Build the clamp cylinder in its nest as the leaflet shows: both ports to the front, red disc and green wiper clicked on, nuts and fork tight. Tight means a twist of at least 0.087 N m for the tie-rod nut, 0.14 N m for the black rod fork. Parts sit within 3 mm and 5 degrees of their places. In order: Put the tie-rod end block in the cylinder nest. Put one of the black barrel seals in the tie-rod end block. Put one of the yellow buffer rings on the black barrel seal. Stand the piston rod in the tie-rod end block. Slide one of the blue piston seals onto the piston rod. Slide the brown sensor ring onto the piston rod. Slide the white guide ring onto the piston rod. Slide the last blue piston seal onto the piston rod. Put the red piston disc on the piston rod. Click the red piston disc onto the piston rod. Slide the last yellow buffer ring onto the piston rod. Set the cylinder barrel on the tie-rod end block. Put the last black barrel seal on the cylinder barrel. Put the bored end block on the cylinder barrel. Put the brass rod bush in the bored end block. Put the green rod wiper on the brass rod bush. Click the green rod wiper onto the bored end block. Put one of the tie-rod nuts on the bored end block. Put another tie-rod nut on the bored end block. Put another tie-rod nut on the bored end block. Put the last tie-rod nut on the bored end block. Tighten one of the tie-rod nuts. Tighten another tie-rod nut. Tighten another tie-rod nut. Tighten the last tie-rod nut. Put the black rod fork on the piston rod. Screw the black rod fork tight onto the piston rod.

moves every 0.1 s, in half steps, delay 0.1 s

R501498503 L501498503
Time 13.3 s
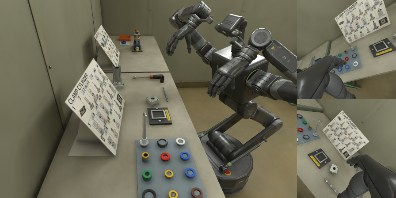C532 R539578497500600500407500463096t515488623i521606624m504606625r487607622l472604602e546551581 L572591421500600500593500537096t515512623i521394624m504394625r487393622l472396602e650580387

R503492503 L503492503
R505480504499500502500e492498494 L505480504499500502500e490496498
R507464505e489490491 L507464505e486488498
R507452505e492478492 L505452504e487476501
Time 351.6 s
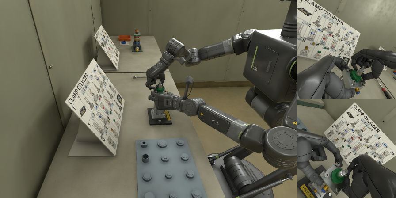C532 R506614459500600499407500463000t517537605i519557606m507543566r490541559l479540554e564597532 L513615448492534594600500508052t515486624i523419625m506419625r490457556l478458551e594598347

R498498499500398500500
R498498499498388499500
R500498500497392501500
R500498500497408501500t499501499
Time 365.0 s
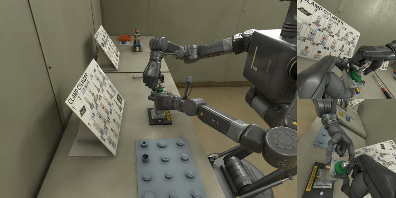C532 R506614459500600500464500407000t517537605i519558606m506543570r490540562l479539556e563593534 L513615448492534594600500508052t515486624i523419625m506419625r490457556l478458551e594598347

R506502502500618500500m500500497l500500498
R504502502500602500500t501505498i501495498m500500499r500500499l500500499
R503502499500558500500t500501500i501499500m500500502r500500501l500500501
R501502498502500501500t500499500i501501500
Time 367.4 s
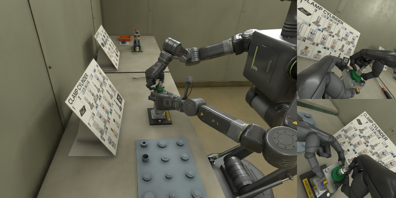C532 R506614459501600501423501436000t518536605i519559606m507543569r491540561l479540555e564597534 L513615448492534594600500508052t515486624i523419625m506419625r490457556l478458551e594597348

R500502500498400499500
R501500498497420501500t499499501i499500502m499500505r499500505l500499504
R503500499499452502500t500502500r499500504
R502500501500488500500t500506498i500497499m500500502r500501501l500500502
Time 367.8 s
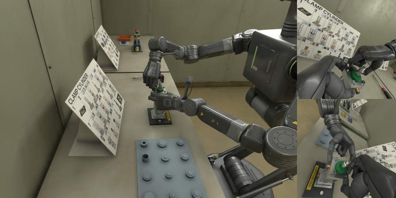C532 R506614459500600500481500402001t518535605i519559606m507543570r490540562l479540556e562592531 L513615448492534594600500508052t515486624i523419625m506419625r490457556l478458551e594597347

R504502502501526498500t501511495i501493496m500500497r500500497l501501497
R503502503501558498500t501511495i502492496r500500497l501501497
R503502503502588501500m500500497r500500497
R503502503502606501500m500500497r500500497l500500498
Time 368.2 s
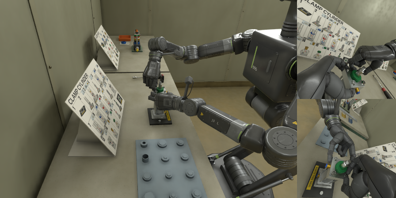C532 R506614459501600500470500405000t518537605i519558606m506543570r490540563l479540556e562593532 L513615448492534594600500508052t515486624i523419625m506419625r490457556l478458551e594597347

R506502502500616500500i501492496m500500497
R504502502500612500500t501508496i500494497r500500498
R503502499499578502500t500502499i500498499m500500501r500500501l500500501
R503502499502526501500t500499500i501500500m500500502
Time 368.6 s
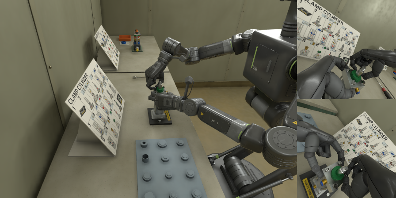C532 R506614460501600500413501451000t518537605i519558606m506543567r490540560l479540554e564596534 L513615448492534594600500508052t515486624i523419625m507419625r490457556l478458551e594597347

R501502498502462501500t500499500i500501500
R501502498501414498500i500501500
R499502502500390500500
R499500502500388500500
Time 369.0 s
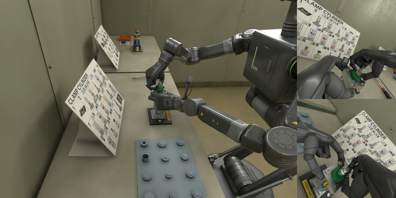C532 R506614459501600500421501438000t517536605i519559606m506543569r490540561l478540555e564596535 L513615448492534594600500508052t515486624i523419625m506419625r490457556l478458551e594597348

R498500499497398501500
R501500498498416499500t500500501i499502502m500501505r500500505l501499504
R501500498498446499500t500503500i499499501m500501504r500500503l501499503
R503500499500478500500t500504499m500501501r500501501l501500501
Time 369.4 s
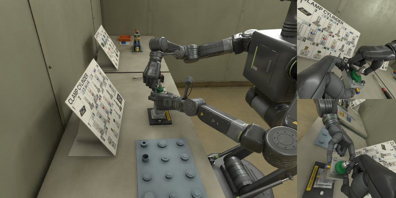C532 R506614459500600500479500402001t518535605i519559606m506543570r490540562l478540556e562592532 L513615448492534594600500508052t515486624i523419625m506419625r490457556l478458551e594597347

R502502501500518500500i500498500m500500498r500501498l500501498
R501502503500552500500t500505498i500497499m500500497r500500497
R503502503502584501500m500500497r500500497l500500498
R503502503502604501500t501505498l500500498
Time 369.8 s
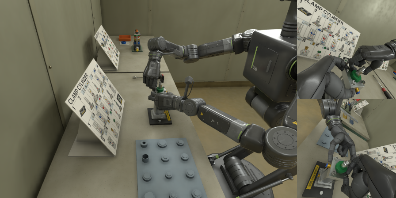C532 R506614459501600500473500404000t517536605i519558606m506544571r490541563l479540556e562592532 L513615448492534594600500508052t515486624i523419625m506419625r490457556l478458551e594597347

R503502503500616500500t501506498i500497499m500500498r500501498
R504502502500616500500t501505498
R502502501500584500500t500502499i500499499r499500500
Rt500499500i500501500m500500501r500499501l500500501
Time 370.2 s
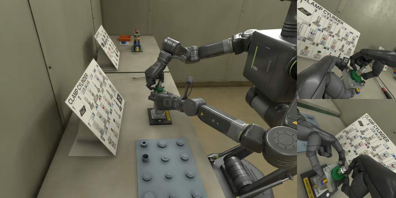C532 R506614459501600500415501448000t517537605i518559606m506544568r490541560l478540555e564595535 L513615448492534594600500508052t515486624i523419625m506419625r490457556l478458551e594597347

R500502500502474501500t500499500
R500502500502422501500
R499500502500394500500
R499500502498386499500
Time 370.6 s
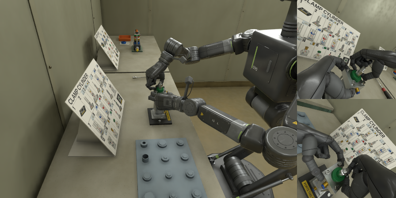C532 R506614459501600501419501442001t517536605i519559606m506544569r490540561l478540555e564595535 L513615448492534594600500508052t515486624i523419625m506419625r490457556l478458551e594597348

R500500500498394499500
R501500498497412501500t500499501i499502502m500500506r500500505l501499504
R501500498497442501500i500498502
R503500499500472500500
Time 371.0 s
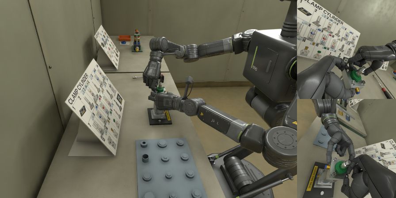C532 R506614459501600500477500403001t517535605i518560606m506544570r491540562l478540556e562591532 L513615448492534594600500508052t515486624i523419625m506419625r490457556l478458551e594597347

R502502501500510500500i500499501
R503504503502546501500t500504498i500499499m500500499r500500499l500500499
R502504505502578501500t501505498m500500497r500500498l500500498e519534526
R502502505503600499500t501505499i500499500r500500497e521542513
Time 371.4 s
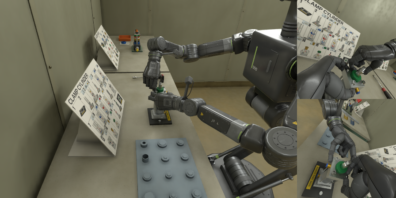C532 R506614459500600500475500403001t517534606i519558606m506544574r490540566l479539559e562591533 L513615448492534594600500508052t515486624i523419625m506419625r490457556l478458551e594598347

R503502503500612500500m500500497l500501498
R503502503500620500500m500500498
R503502503499592502500t500501500i500499500m500500499
R502502501499548502500t500499500i500500499m500500501r500500501l500499501
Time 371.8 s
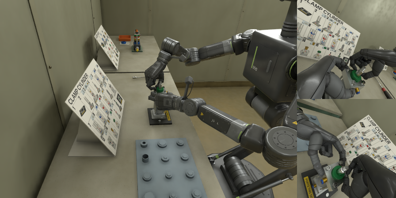C532 R506614459501600500416501445000t517537605i519558606m506544571r491540563l479540557e565598533 L513615448492534594600500508052t515486624i523419625m506419625r490457556l478458551e594597347

R500502500502488501500t500498500i500501500l500499501
R500502500503432499500
R499500502501398498500i500501500m500500501
R499500502498386499500
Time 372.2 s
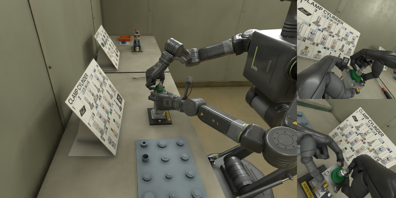C532 R506614459501600501417501445001t517535605i519559606m507544572r491540564l478539558e564597533 L513615448492534594600500508052t515486624i523419625m506419625r490457556l478458551e594598347

R500502500497394501500
R501500498497408501500
R501500498497434501500
R500500500500468500500
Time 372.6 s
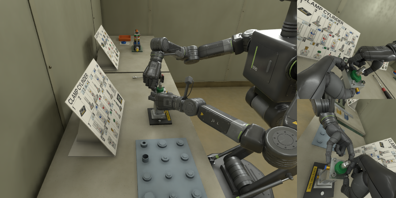C532 R506614459500600500474500403001t517535605i519559605m507544572r491540564l478539558e562593531 L513615448492534594600500508052t515486624i523419625m506419625r490457556l478458551e594598347

R502500501500490500500
hold
hold
Rt500499501i499500502m500500502r499500502l501500502
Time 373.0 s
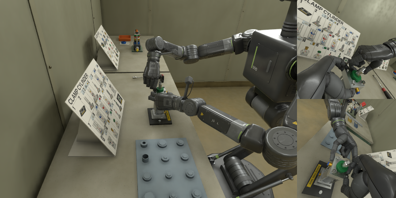C532 R506614459500600500489500401002t517535605i519559606m507544572r491540564l478539558e561592529 L513615448492534594600500508052t515486624i523419625m506419625r490457556l478458551e594598347

R502500501500504500500i500498502
R501500503502528501500i500500502
R500502504502556501500t500504499i500499500m499500500l500500499
R502504505502586501500t501509496i501496497m500500497r500500497l500500498
R502502505500604500500t501513494i501492496l501500497
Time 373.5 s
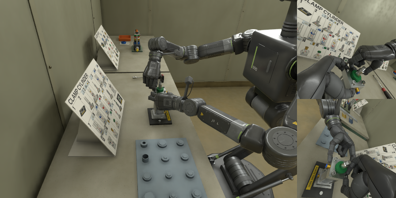C532 R506614459500600500471500404001t517534606i519557606m506544574r490540566l479539559e562593532 L513615448492534594600500508052t515486624i523419625m506419625r490457556l478458551e594598347

R505502504500616500500t502511495m500500497
R504502502500614500500t501509496i501493497m500500498r500500498
R504502502500582500500t500503499i501497499m499500500r500501500l500500501
R502502501500534500500t499499500i500500499m500500502r500500501
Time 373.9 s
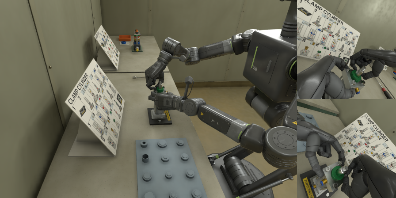C532 R506614459501600500414501449000t518537605i519558606m506544570r490540563l479539557e564597534 L513615448492534594600500508052t515486624i523419625m507419625r490457556l478458551e594598347

R500502500500468500500t500498500i500501500m500500502
R501502498500418500500
R499502502500392500500i500501500
R499502502500386500500
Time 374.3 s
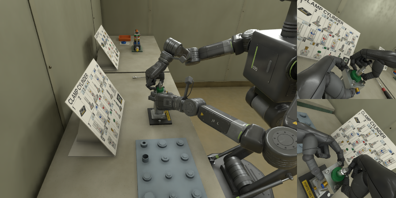C532 R506614459501600500420501440001t517535605i519559606m506544572r490540564l479539558e564596534 L513615448492534594600500508052t515486624i523419625m506419625r490457556l478458551e594598348

R500500500497398501500
R501500498497412501500t500500501i499502502m500500502r500500502l500500502
R501500498497444501500t500503500i500499501m500500501r500501501l500500501
R503500499500476500500m500500499r500501499l500501499
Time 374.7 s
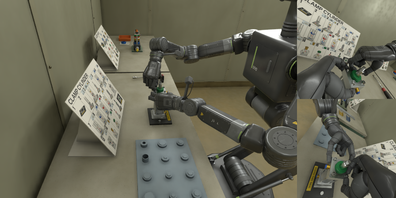C532 R506614459500600500478500403001t518535605i519559606m506544572r490540564l479539558e562592532 L513615448492534594600500508052t515486624i523419625m506419625r490457556l478458551e594598347

R502502501500516500500t500504499i500498500m500500497
R502502501500548500500t500505499i500498500m500500497r500500497l501500497
R503502503502580501500i500498500m500500497r500500497l501500498
R503502503503600499500t501505498l500500498
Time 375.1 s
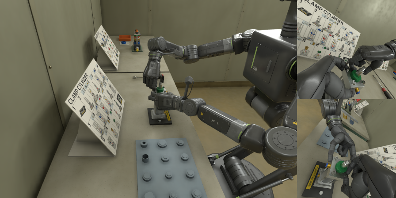C532 R506614459500600500474500404000t517536605i519558606m506544571r490541563l479540557e562593532 L513615448492534594600500508052t515486624i523419625m506419625r490457556l478458551e594598347

R504502502500614500500t501505498i501497499m500500498r500501498
R504502502500618500500i501496499l500501499
R504502502499588502500t500502499i500498499
R503502499500544500500t500499500i499500500m500500501r500499501l501500501
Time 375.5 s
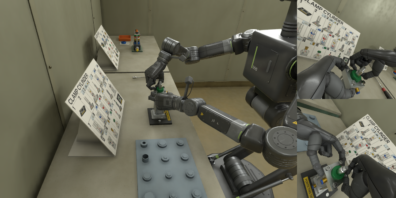C532 R506614459501600500416501446000t517537606i519559606m506544568r490541560l478540555e564596535 L513615448492534594600500508052t515486624i523419625m506419625r490457556l478458551e594597347

R500502500500482500500i500501500r500499501
R500502500500428500500t500499500l500499501
R499502502500396500500
R497502501500386500500t500499501
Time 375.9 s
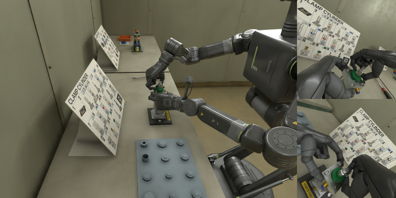C532 R506614459501600500417500444000t517536605i519559606m506544569r490540561l479540556e564596535 L513615448492534594600500508052t515486624i523419625m506419625r490457556l478458551e594598348

R498500499500392500500i499501501
R502502496497410501500t500499501i499502502m500500503r500500502l501500502
R503502497497436501500i499500502m500500505r500500505l501500504
R503502499500468500500t500504499i500498500m500500504r500500503l501500503
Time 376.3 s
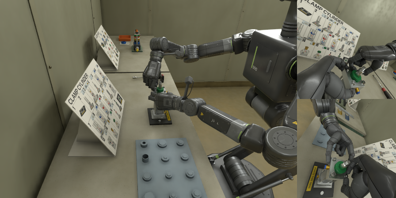C532 R506614459500600500475500403002t517535606i518559606m506543569r490540562l478539556e562591532 L513615448492534594600500508052t515486624i523419625m506419625r490457556l478458551e594598347

R502502501500508500500t501509496i501494497m500500499r500501499l500500499
R501502503500544500500t502512494i502491495m500500497r500500497
R503502503500574500500t501510495i501494497m500500497r500500497e519530528
R505502504503596499500i501493497m500500497r500500497l501501498e520540515
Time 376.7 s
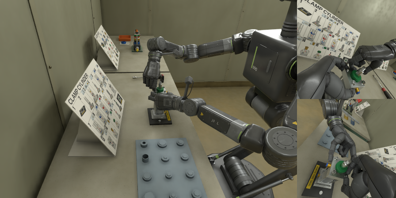C532 R506614459500600500476500403000t517536605i519558606m507543571r490541563l479539557e562592532 L513615448492534594600500508052t515486624i523419625m507419625r490457556l478458551e594598347

R506502502501612498500t501510495m500500497l501501498
R504502502500620500500t501510495i501492497m500500497r500500497l501501498
R504502500499598502500t501505497i501496498m500500499r500500499
R503502499501556503500t500499500i500499500m500500502r500500501l500499501
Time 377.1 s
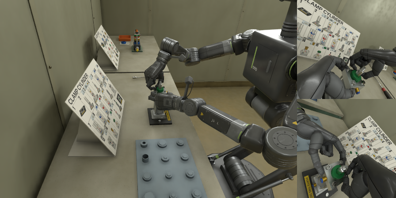C532 R506614459501600500418501443000t518537605i519558606m507543568r490541560l479540555e565598534 L513615448492534594600500508052t515486624i523419625m507419625r490457556l478458551e594598347

R501502498502496501500i500501500
R501502498501436498500t500499500
R500502500501400498500r500500501l500500501
R499500502500388500500
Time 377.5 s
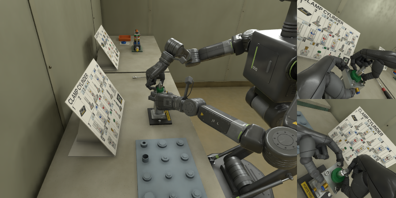C532 R506614459501600500416501446000t518536605i519559606m507543569r491541561l479539556e564598533 L513615448492534594600500508052t515486624i523419625m506419625r490457556l478458551e594598347

R500500500497392501500
R500500500497406501500i500501501
R501500498497432501500t500503500i500500501m500500504r499500504l500500503
R501500498500464500500i500499501m500500502r499500502l500500502
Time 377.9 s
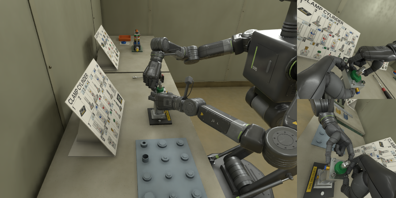C532 R506614459500600500473500404001t518535605i519559606m507543569r491541562l479540556e562593532 L513615448492534594600500508052t515486624i523419625m506419625r490457556l478458551e594598347

R502500501500498500500m500500501r500500501l501500500
R504502502500536500500t500503499m500500498r500500498
R503502503500568500500i500499500
R503502503501594498500l500500499
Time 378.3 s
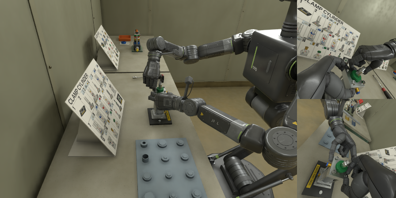C532 R506614459500600500479500402000t518536606i519558606m507543571r490540563l479540557e562593531 L513615448492534594600500508052t515486624i523419625m506419625r490457556l478458551e594598347

R504502502501608498500t501504499i500498500m500500499r500501499l500500499
R504502502502618501500r500501499
R504502502501606503500t500503499r500500499
R502502501499564502500t500500499i500499500r500499500
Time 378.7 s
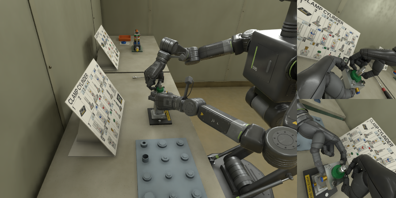C532 R506614459501600500421501439000t517537606i519558606m507543570r490541562l479540556e564596534 L513615448492534594600500508052t515486624i523419625m506419625r490457556l478458551e594598347

R500502500500508500500t500499500i500501500m500500501r500499501l500500501
R500502500501446498500t500499500
R500502500500406500500i500502500
R500502500500388500500
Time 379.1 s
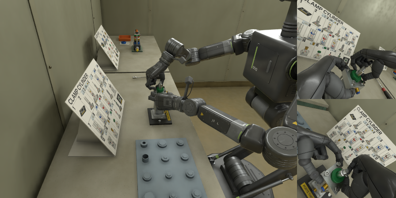C532 R506614459501600500414501449000t517536605i519559606m507543570r490540562l479539557e564597533 L513615448492534594600500508052t515486624i523419625m506419625r490457556l478458551e594598347

R500500500500390500500
R501500498497404501500
R501500498497424501500t500499501i499499502m499500504r500500504l500499503
R501500498498456499500i500498502
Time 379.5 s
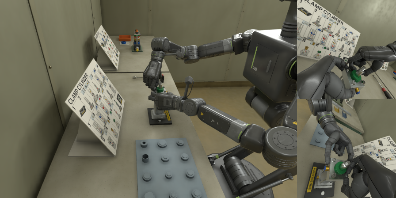C532 R506614459500600501470501405001t517535605i519560605m507543570r490540563l478540557e562593532 L513615448492534594600500508052t515486624i523419625m506419625r490457556l478458551e594598347

R502502501500492500500r500500503
R503502503500530500500t500503499i500499500l501500500
R502502505502562501500t501505498m500500498r500501498l501501498
R502504505503590499500i500499500r500500497
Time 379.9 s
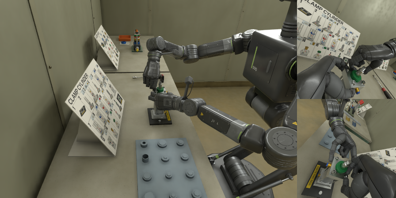C532 R506614459500600500481500402001t517534606i519558607m506543574r490540566l478539560e562592531 L513615448492534594600500508052t515486624i523419625m507419625r490457556l478458551e594598347

R503502503500606500500t501504499i500499500m500500497l500500498
R503502503500616500500m500500498r500500498l500500498
R504502502500612500500t500502500l500500499
R502502501499574502500t500501500i500499500m500500501r500501500l500501500
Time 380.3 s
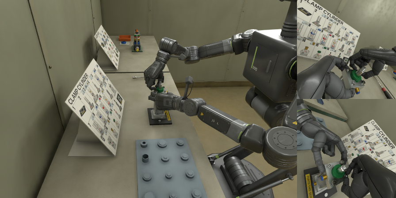C532 R506614459501600500423501436000t517536605i519558606m506543571r490540563l479539557e564595535 L513615448492534594600500508052t515486624i523419625m507419625r490457556l478458551e594598347

R502502501501520503500t500499500i500501500r500500501l500500501
R500502500502458501500t501498500
R500502500501412498500
R500502500500390500500
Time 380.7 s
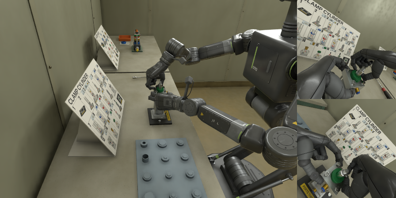C532 R506614459500600500412500452001t517535605i519559606m506543572r490540564l479539558e564596534 L513615448492534594600500508052t515486624i523419625m506419625r490457556l478458551e594598347

R500500500498388499500
R500500500498400499500i500501501
R501500498497418501500
R503500499497450501500
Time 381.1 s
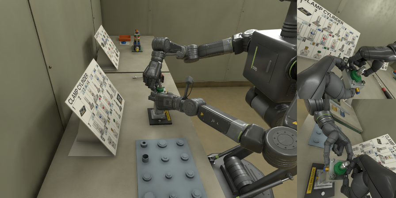C532 R506614459501600501467501406002t518534605i519559606m506543572r490540564l478539558e562592533 L513615448492534594600500508052t515486624i523420625m506419625r490457556l478458551e594598347

Rt499500500
R502500501500496500500i499501501
hold
hold
